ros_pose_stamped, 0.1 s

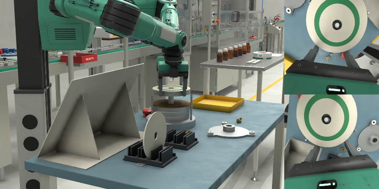R 467 -240 146, 0 17 -98, 100 0 0, 79. L 468 -91 145, 0 -17 -99, -100 0 0, 79. Base. Camera 342 -1879 477, 1 98 -20, 100 -1 0
right_pose: {position: {x: 0.4667, y: -0.2404, z: 0.1456}, orientation: {x: -0.706, y: -0.703, z: -0.062, w: 0.062}}
right_gripper: {position: 0.0787}
left_pose: {position: {x: 0.4679, y: -0.0911, z: 0.1450}, orientation: {x: 0.703, y: -0.706, z: 0.060, w: 0.061}}
left_gripper: {position: 0.0791}
base: {forward: 0.0000, left: 0.0000, turn_left: 0.000}

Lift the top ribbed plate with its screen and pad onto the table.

right_pose: {position: {x: 0.4679, y: -0.2308, z: 0.1715}, orientation: {x: -0.704, y: -0.703, z: -0.075, w: 0.072}}
right_gripper: {position: 0.0768}
left_pose: {position: {x: 0.4680, y: -0.0987, z: 0.1720}, orientation: {x: 0.702, y: -0.705, z: 0.072, w: 0.073}}
left_gripper: {position: 0.0774}
base: {forward: 0.0001, left: 0.0000, turn_left: 0.000}
